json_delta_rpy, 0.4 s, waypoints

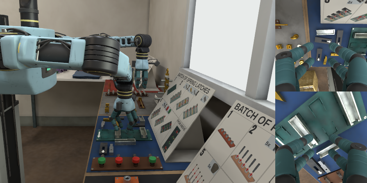R 415 -35 53, 0 0 -100, 85 -53 0, 29, tips 19 -23 131, 19 23 131, -19 23 131, -19 -23 131. L 506 197 189, 0 0 -100, 0 -100 0, 29, tips 19 23 131, 19 -23 131, -19 -23 131, -19 23 131. Base. Camera 371 -888 419, 11 97 -24, 99 -10 4

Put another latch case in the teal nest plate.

{"right": {"position": {"x": 29.8, "y": -43.2, "z": -4.0}, "rotation": {"roll": 0.0, "pitch": 0.2, "yaw": -45.1}, "index": {"index_x": 0.0, "index_y": 0.3, "index_z": -0.1}, "middle": {"middle_x": 0.0, "middle_y": -0.5, "middle_z": -0.1}, "ring": {"ring_x": 0.0, "ring_y": -0.1, "ring_z": 0.0}}, "left": {"position": {"x": 0.1, "y": -0.4, "z": 0.0}, "rotation": {"roll": 0.1, "pitch": -0.1, "yaw": 0.0}, "thumb": {"thumb_x": 0.0, "thumb_y": 0.2, "thumb_z": 0.0}, "index": {"index_x": 0.0, "index_y": -0.2, "index_z": 0.1}, "middle": {"middle_x": 0.0, "middle_y": -0.2, "middle_z": 0.1}, "ring": {"ring_x": 0.0, "ring_y": 0.3, "ring_z": 0.2}}, "base": {"forward": -0.1, "left": 0.0, "turn_left": 0.0}}
